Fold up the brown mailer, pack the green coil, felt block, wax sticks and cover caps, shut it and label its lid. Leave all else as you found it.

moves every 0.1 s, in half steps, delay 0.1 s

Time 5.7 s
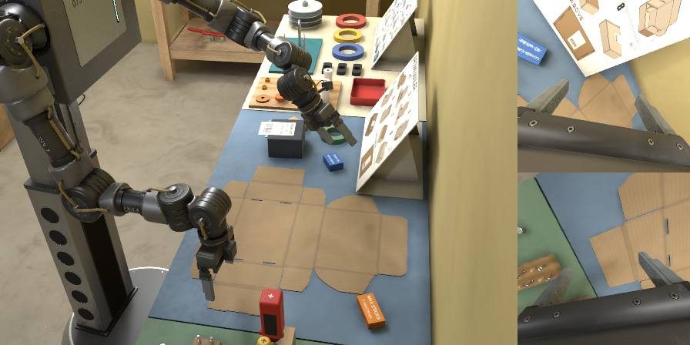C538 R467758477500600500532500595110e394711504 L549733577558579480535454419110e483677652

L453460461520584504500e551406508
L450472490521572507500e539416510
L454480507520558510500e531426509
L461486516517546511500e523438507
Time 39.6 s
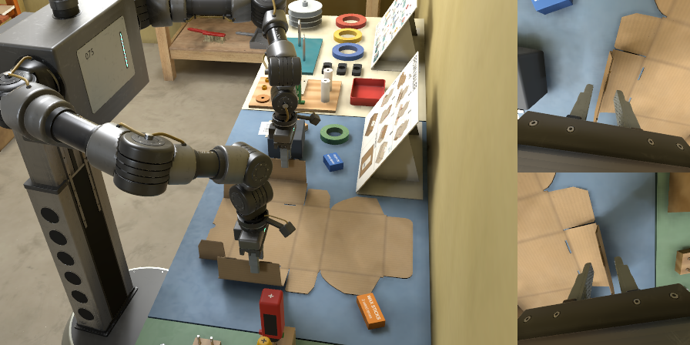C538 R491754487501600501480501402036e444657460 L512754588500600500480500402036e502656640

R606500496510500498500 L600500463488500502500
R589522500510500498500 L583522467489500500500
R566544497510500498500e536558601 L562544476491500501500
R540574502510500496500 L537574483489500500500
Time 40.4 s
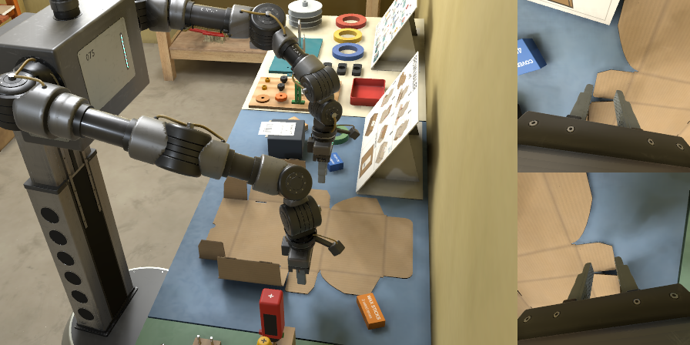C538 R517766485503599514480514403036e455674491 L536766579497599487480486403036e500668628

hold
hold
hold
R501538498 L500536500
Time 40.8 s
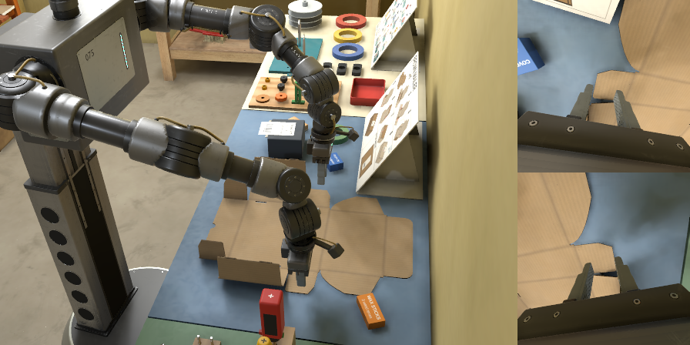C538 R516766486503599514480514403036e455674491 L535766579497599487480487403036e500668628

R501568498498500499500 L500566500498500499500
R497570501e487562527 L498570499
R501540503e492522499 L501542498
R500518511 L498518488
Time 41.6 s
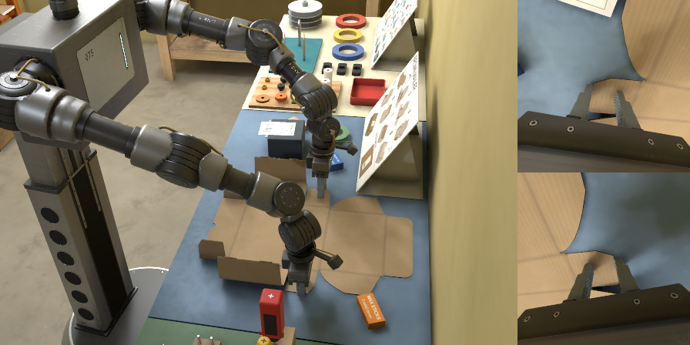C538 R516777487503599512479513403037e454683497 L535777577498599487480487403038e498676622

R504494512 L497494486497500501500
R504480512 L497478486
R502464516 L496460483
R505446526 L495444476
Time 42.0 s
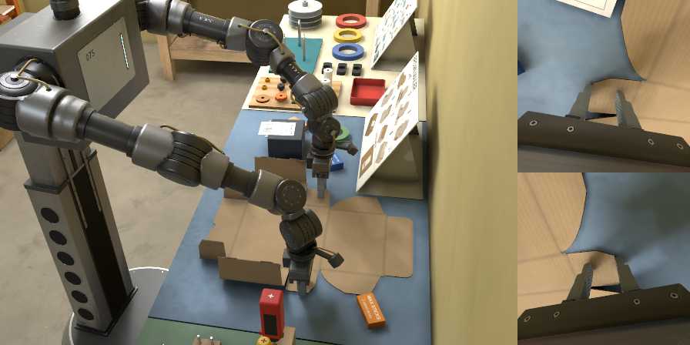C538 R517775487503599512479512403038e455679495 L535775577498599488480488403038e498674622

R503444529 L493444471
R500478506e504484491 L497478497
R492524473e492534503 L504522528
R492556458e487568516 L508556542
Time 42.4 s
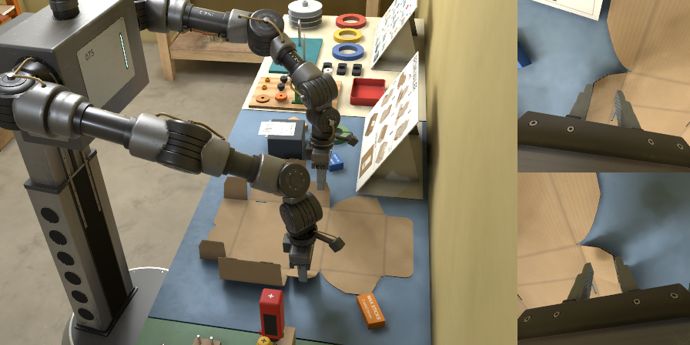C538 R517767490504599512480512403036e456672492 L535767574498599487480487403037e499669623

R497556471e486560514 L507556529
R500538504 L499538497
R504514528 L494512474
R506482533 L493480465
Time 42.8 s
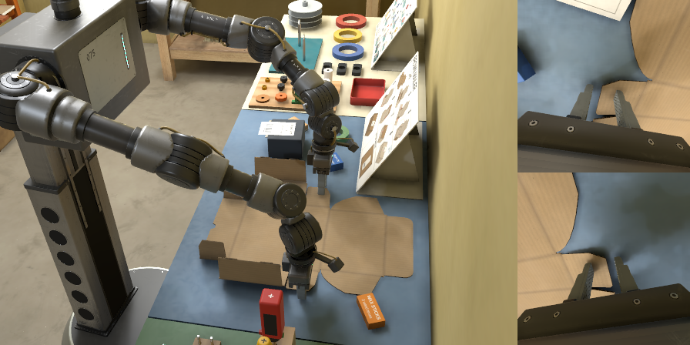C538 R516777486503599513480514403036e454683496 L536777579497599486480486403037e498676623

R506458526 L493458471
R509440536 L492440462
R509438556504498500500 L490438446496500500500e507456483
R514444577516498498500 L486444425483500504500
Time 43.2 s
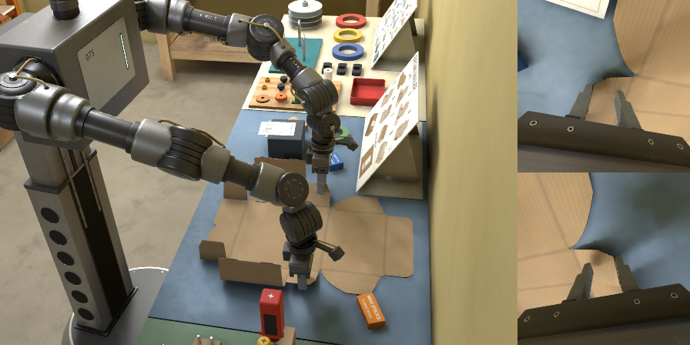C538 R518769490503599512479512403037e456673493 L534769574498599487480487403037e499670622

R515456584529498497500 L483454415472500506500
R519470586537500494500 L484470413465500507500
R518490587538500492500 L482490413462502508500
R516514587538500492500 L482514417462500508500
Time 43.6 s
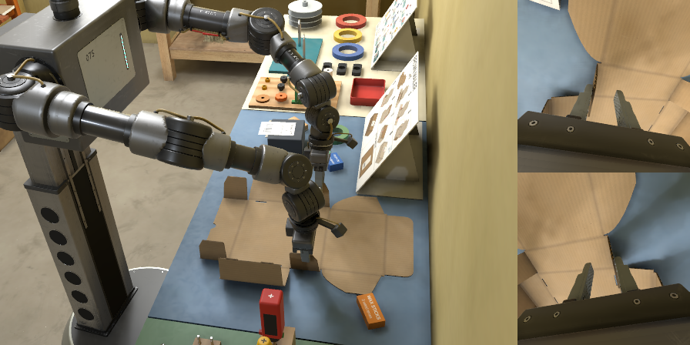C538 R521761506506595530481530407036e456670490 L531762558494595470481470407036e499670622

R513536573533500494500 L485534427465500505500
R510550554524500495500 L488550445475500503500
R508554538514500497500 L494554463486500503500
R505546519 L497544481
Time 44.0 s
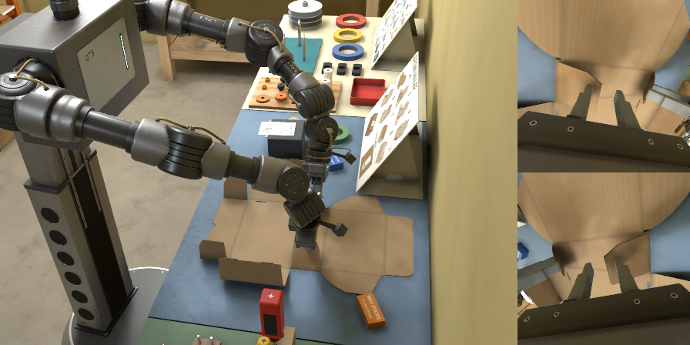C538 R523768519510588547482548414036e455682498 L528768545490587452482451415036e496680619

R502528510 L498528490
R502484510496502498500 L498484490503500499500
R502448512493504501524 L496446488507500499514
R493430495491514507500 L503430503518500499500
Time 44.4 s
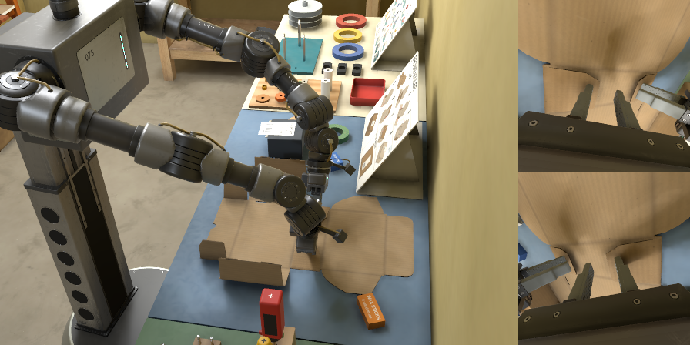C538 R524772521510587548482549415036e454685502 L528772543490587452483451415036e495682616

R477434471491524511500 L507438531530502500500
R468438457492532514500 L508446549537502500500
R467442454492534514500 L510450550539502501500
R461450458490536513500 L514464555539502501500
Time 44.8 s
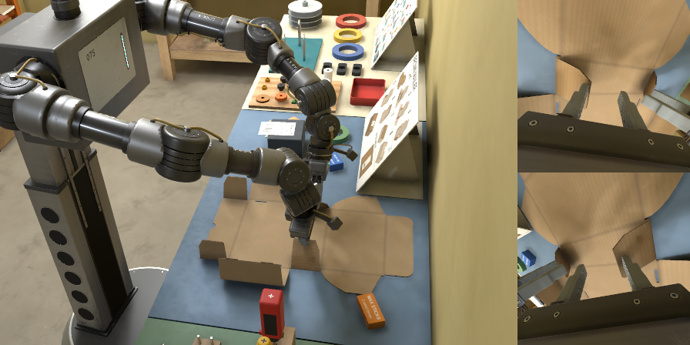C538 R521759518511590541467543416060e454672486 L529760547491594466482465408050e497669613

R454456464490536513500 L520476562539502501500
R444466468491536516500 L524492568540502502500
R438472472491536516500 L524498562539502501500
R435478475491536516500 L515500537526502500500
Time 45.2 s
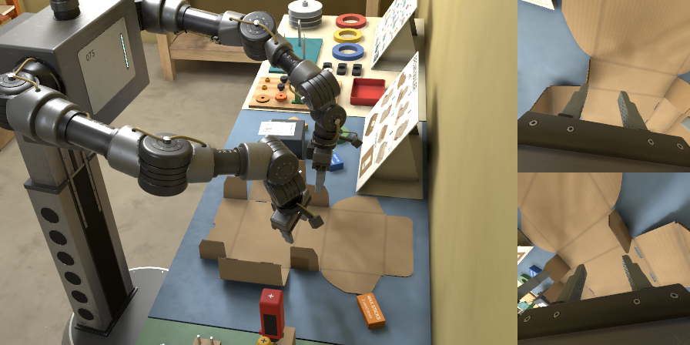C538 R511750510512594532442532426060e447666467 L533755560489599494481492402050e492664597

R436480476492532514500 L507496514
R458486487494522508500
R482494497
hold
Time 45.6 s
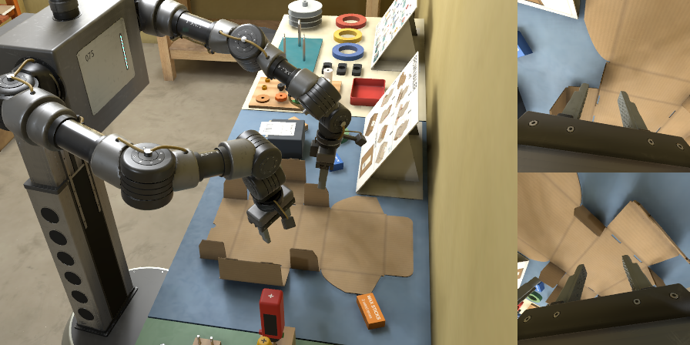C538 R501747506511596525427525437060e442665460 L534754563490599502480500402050e489665593

hold
hold
R496502500498512506540 L495532502
R493502501494524510540 L491562505500498500470
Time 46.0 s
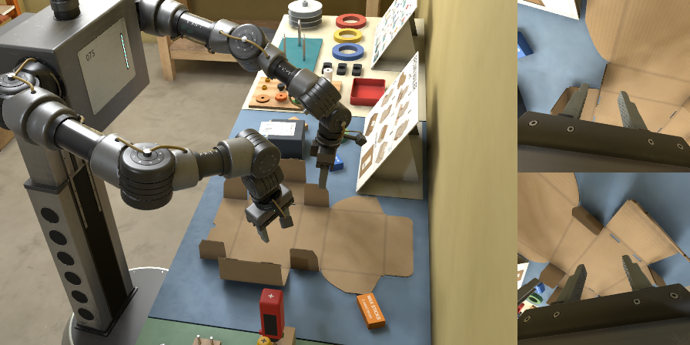C538 R501747506510596525426524437060e443665460 L535755563490599502480500402050e489666592

R492504503492532514540e515492521 L490580504
R491504501492534514540e518484520 L492568499500500500460
R492504499492534514540e517484522 L494542498501502498464
R490504498491532511540e514486519 L494520500499500497500
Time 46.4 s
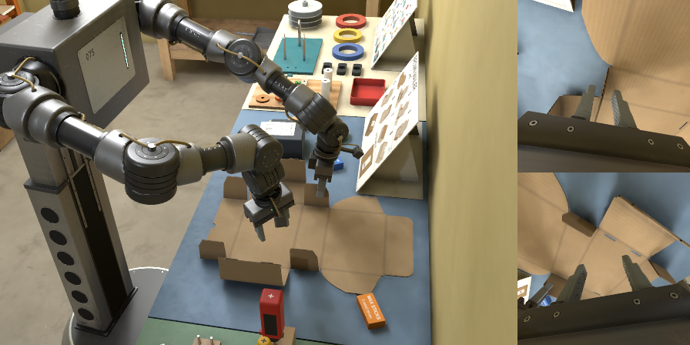C538 R499748507506598519413514453061e445664464 L533768563489599502480500402015e485677590

R492500499492526510540e512486518 L494508504499498493500e522486535
R493500501495518507528e508488512 L491502505497498486500e543478568
R497502501497514507500 L490500502497500481500e548478587
R500502500498512506500 L494496500496502479500e543490589
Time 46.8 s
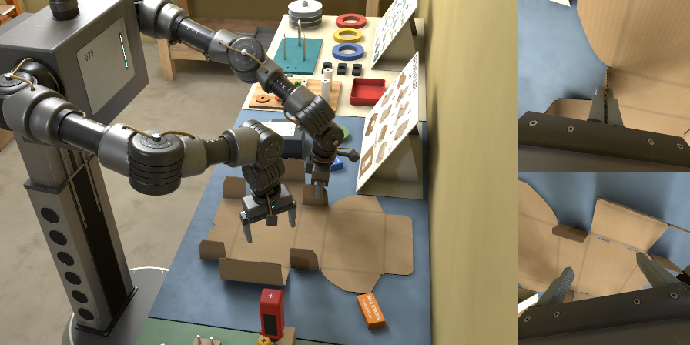C538 R498748506503599514406507467110e447661467 L531769564495600501481501402003e492673600

R498502499496512505500e505494509 L496496500496502479500
R496502500496516505500e508484512 L491496501494502474500e527508582
R494502500494522508500 L486492503493502460500e523508592
R491502501493530512500e515480526 L481490503488502450500e518510592
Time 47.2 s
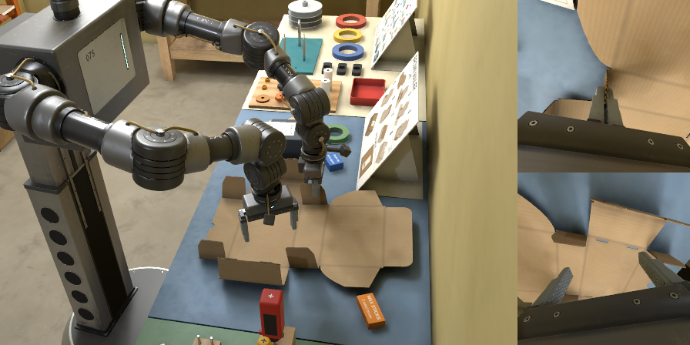C538 R497749506501599511403504475110e448660468 L530767564508600499481501402003e496672611

R491504501492534514500e516480530 L478490506488500445500e511512572
R491502501492534514500e517478531 L476494505488500445500
R492504499492534514500e516492530 L474496505491500444500
R492504499490532513500e515494532 L472500504491502444500
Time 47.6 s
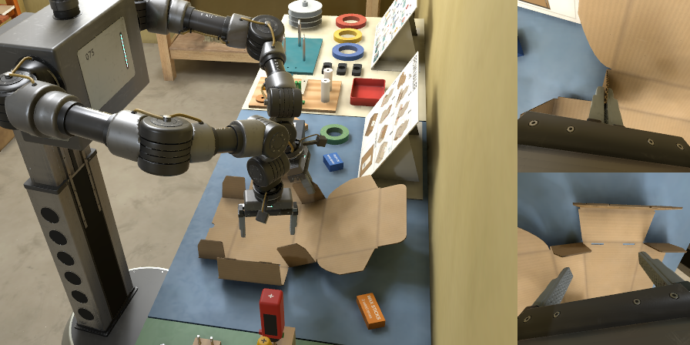C538 R495749507493600507400493499110e452656475 L526764565545589491481500402003e499675626

R492504499490532513500e515494532 L470502505490502446500
R494510500494526510500e509496525 L472508506489502448500
R497524501 L472510506490502450500
R498534499499504502500 L477512503493500460500
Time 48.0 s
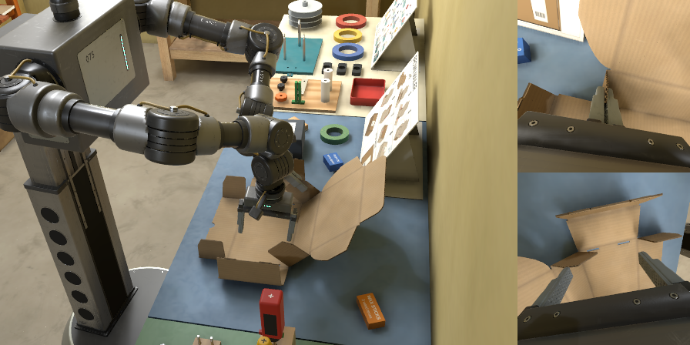C538 R494750506486599504403486519110e454656480 L521762566574565485481500402002e496684624

R499532497 L486514503498500480500
R503520499 L494514500
R502518501
R502518501 L498514499500502504524
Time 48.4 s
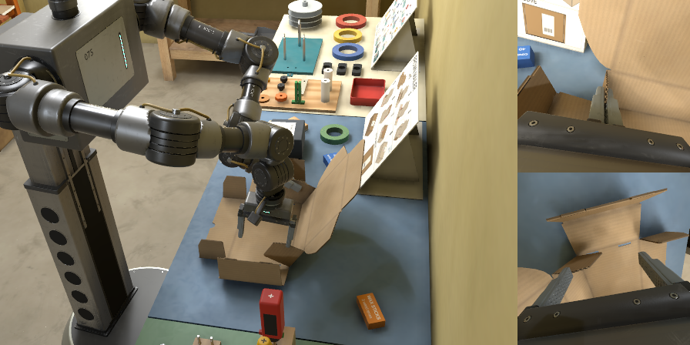C538 R494754506487599503403487519110e454659480 L519762566584553484481500402002e494689624

R501518498
hold
hold
hold
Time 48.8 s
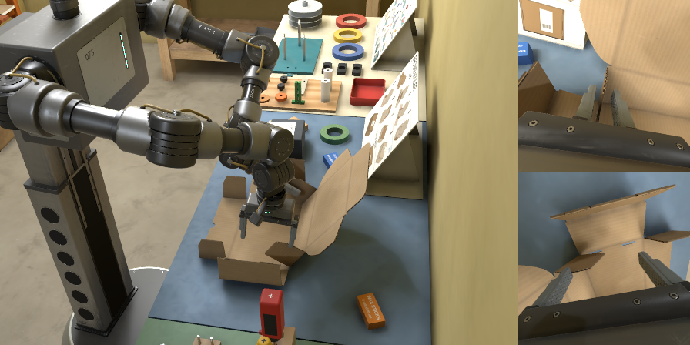C538 R495755506489599503403489519110e454659480 L519764566583554483480500402026e494688623

hold
R487514501 L491492501504500521500e506492511
R481512503502500512500 L474478506512500561500e515462526
R472512504503500514500 L452454512515500580500e527426524
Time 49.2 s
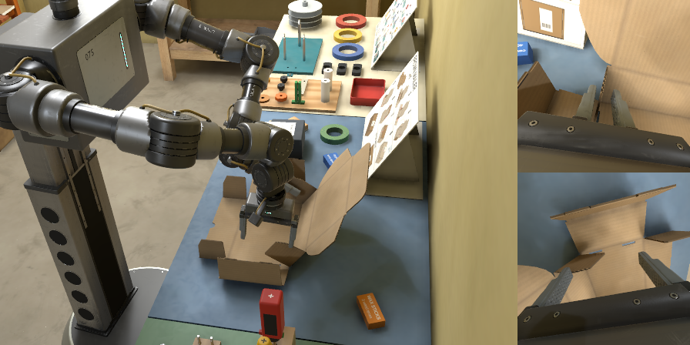C538 R495755506490599503403489520110e454659479 L517763566578561484480500402026e495685625

R463512506503500519500 L427432520514500566500e531392498
R456514506504500521500 L406434524510500545520e521384470
R459516505504498521500 L390454526510498534500e511394453
R466518503504498517500 L379482526508498527500e500406433
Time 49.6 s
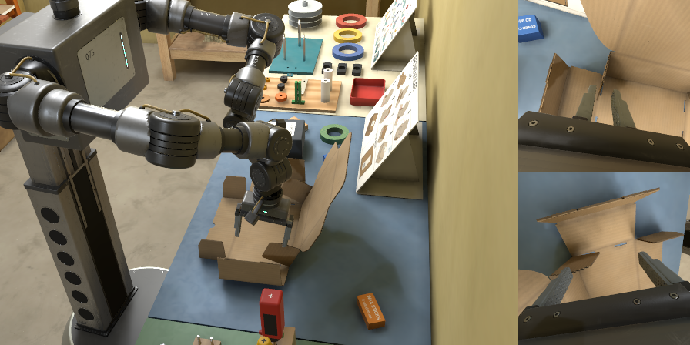C538 R491755507484599504403483520110e454659479 L505753569550586489480499402026e499670625

L375500526e484420398
L375514526503500508500e465432364
L377528525e441460344
L399534523e439492365
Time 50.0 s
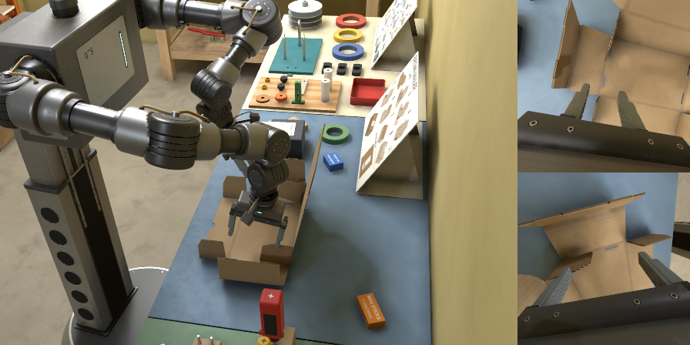C538 R487755508479598505404479519109e453659479 L482751574540591491480499402046e497655607

L445522514
hold
hold
hold
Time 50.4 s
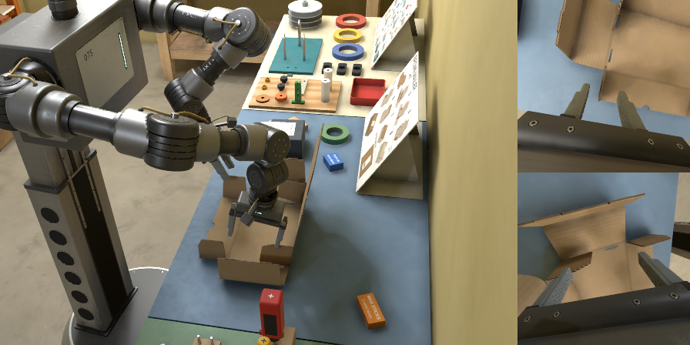C538 R487755508479598505404479519109e453660479 L468755578539592492480500402046e489654590

R496514498501500507500
hold
L502502496
hold
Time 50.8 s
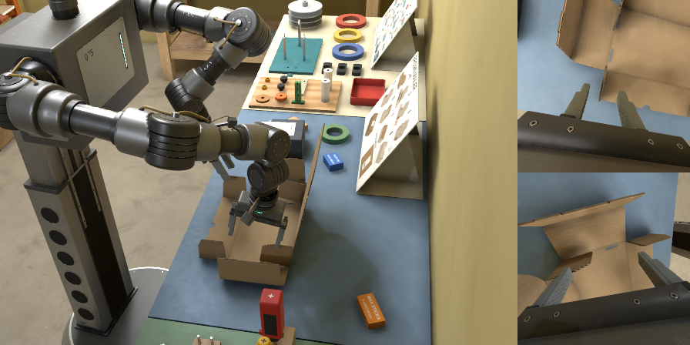C538 R487755508479598505404479519109e453660479 L468756578539592492480500402046e489654590

L503502497
L503502497
hold
hold
L502540501
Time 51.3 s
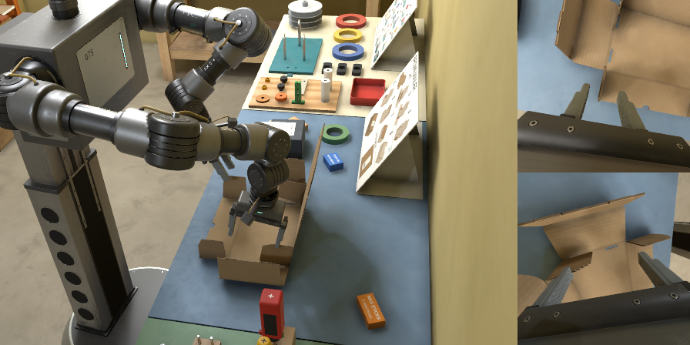C538 R487755508479598505404479519109e453660479 L468756577538592492480500402046e489654590

L501576503
L504596500
L509582495500498500474
L508558492
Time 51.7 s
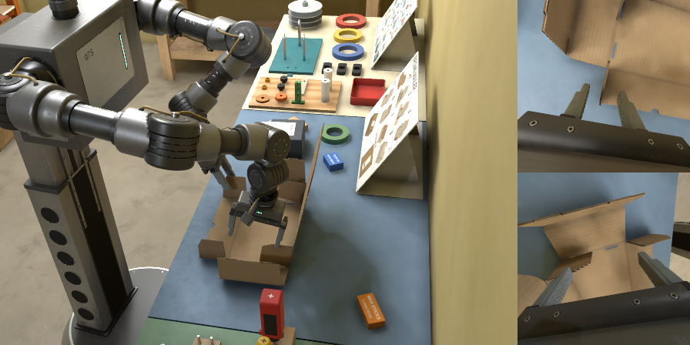C538 R487755508479598505404479519109e453660479 L469769577538592492480500402046e489669593

L503530493500500500460
L502512496500502500462
hold
hold
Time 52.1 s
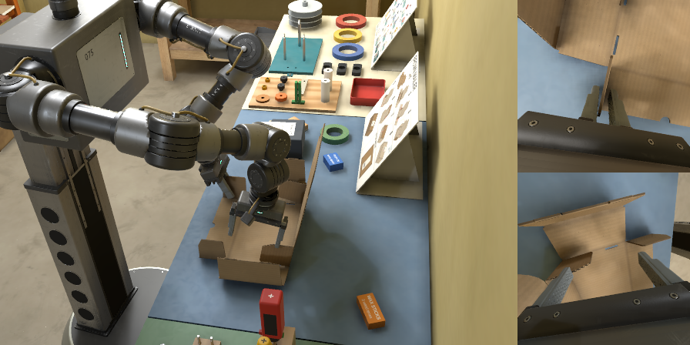C538 R487755508479598505404479519109e453660479 L469775577539592493481500402009e489672594

L502502501500498504500
L506496502506498522500e535492568
L511490500510498543500
L515486500511500557500
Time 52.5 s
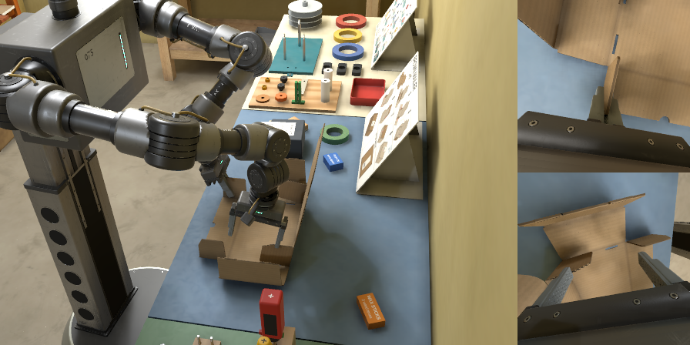C538 R487755508479598505404479519109e453660479 L469774576535593494481501402003e491671598

L518486499510498560500
L519486497511498563500
L519488497511498563500
L521490496511498563500
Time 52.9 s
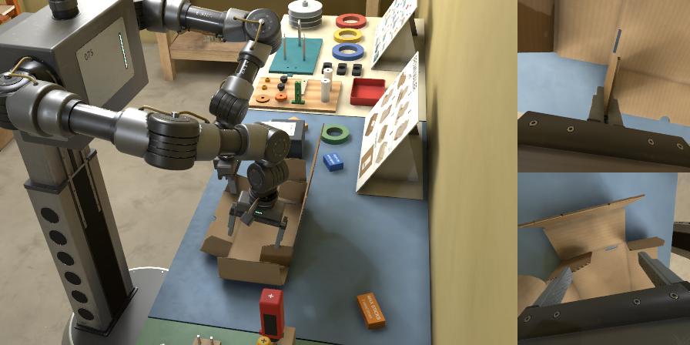C538 R487755508479598505404479520109e453660479 L471770576499600501480501402003e499665617

R494516500 L523492497512498561500
R486518503501498503500 L524496495512498561500
R478522506501498498500 L523498497510498554500
R481522505499498493500 L517502496507498535500
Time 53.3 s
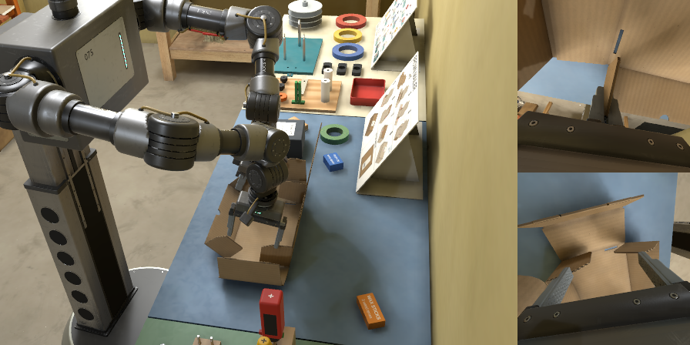C538 R486755508480598505404479520109e453660478 L475767576459591509479500402003e499666618

R488520504498498488500
R496516500499500491500
R500514500 L503510499500498500524
R500516500
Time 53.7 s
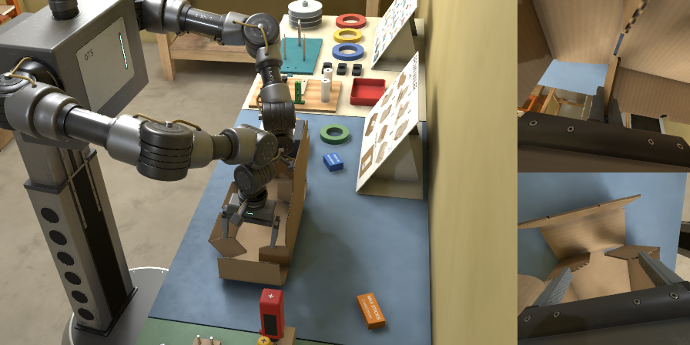C538 R484757509488599503403488520110e450661472 L476766575446583511480500402003e497668613

hold
hold
L504494500501500498500
R505516498 L513468499497500486500
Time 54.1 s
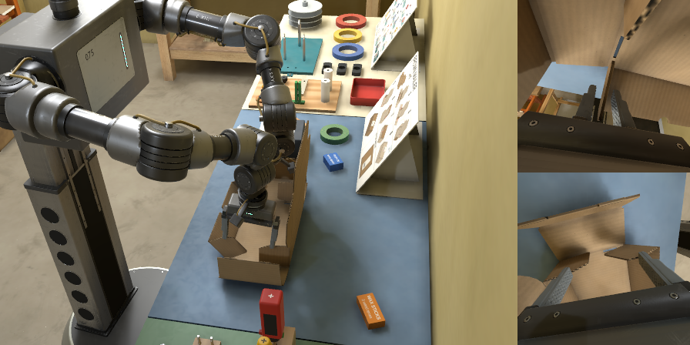C538 R483757509487599504403487520110e450661472 L477767575445583511480500402027e497669613

R510516498499500497488 L526440500492500473500
R517516496498500495500 L529422503473498465500
R521520496497500492475 L530420512455498462500e523424648
R521520496496500488500 L531426526442498461500e508446685
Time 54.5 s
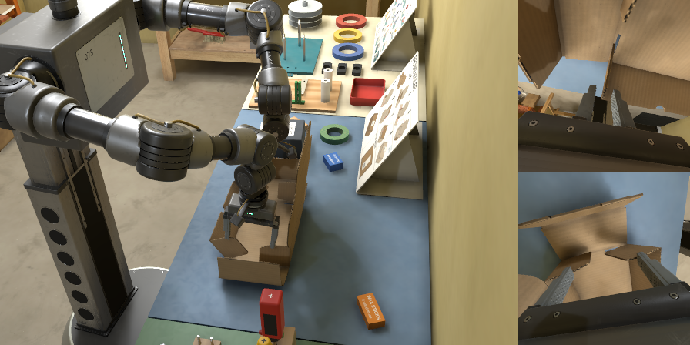C538 R485757508489599503403488520092e451661473 L480756575461592501480493402027e502656630

R516520498497500486488 L536434539439498460540e491468700
R512520498499500487500 L541456552439496460540e468504709
R508518501498500488495e495512491 L550476557437498459540e441530711
R508520512e502510505 L554502559438498461540e419558702
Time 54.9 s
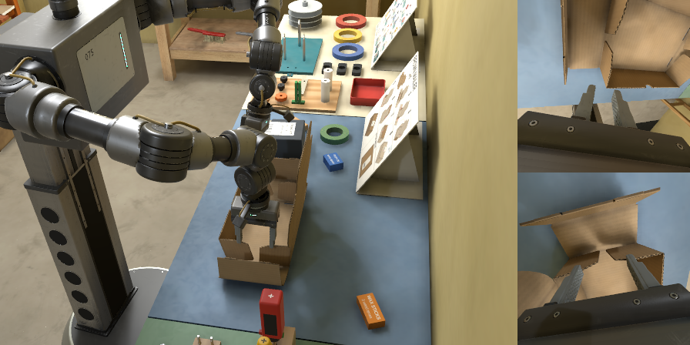C538 R488759508497600502402497520068e450661471 L487745583487592463475461411043e497654669

R509520525500498496500e508510518 L560520553440498462540e407576672
R508522534 L564550539447498465540e420586616
R507522531501500498505 L564566522457498469531e440586566
R505522524 L543554507473498480500e470558525
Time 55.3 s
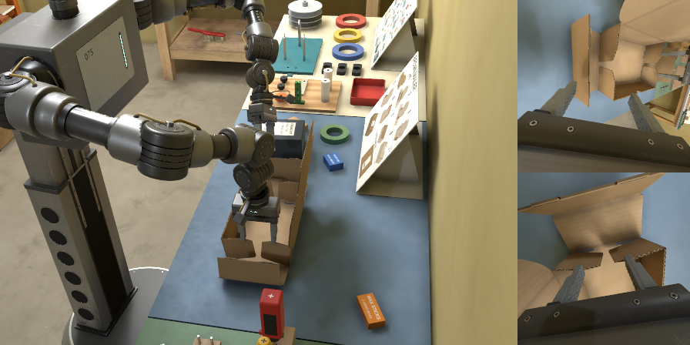C538 R490759513500600501402500519067e452662475 L498749593508572432464438430101e482669694

R504520517
R501518509500500500500 L506508496496500498500
hold
R499516502
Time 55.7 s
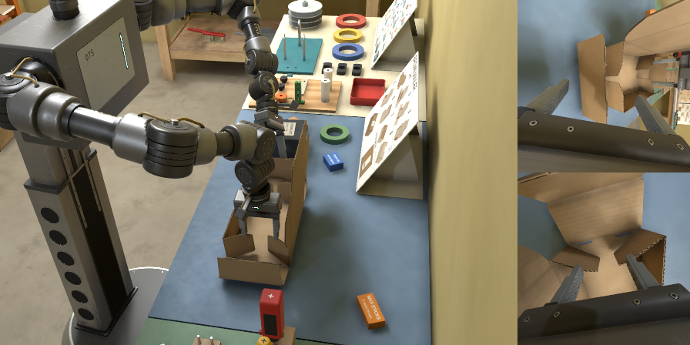C538 R491759515501600501402501520071e452662477 L502754593513566426460435435110e481672695

hold
L501502498
hold
hold
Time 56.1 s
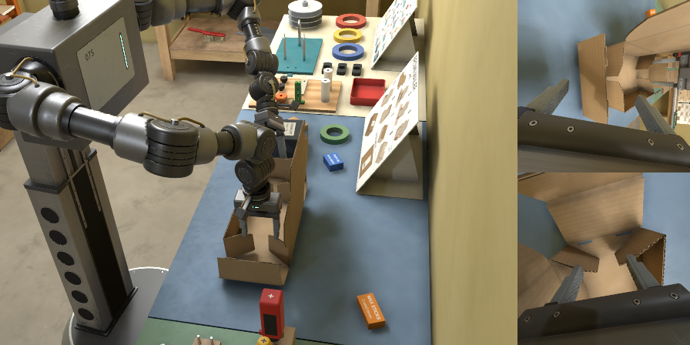C538 R491760516501600501402501520071e452662477 L502754593513566426460435436110e481672695

L501536472500502500500
L500568448
L497574440
L496548451500502500500
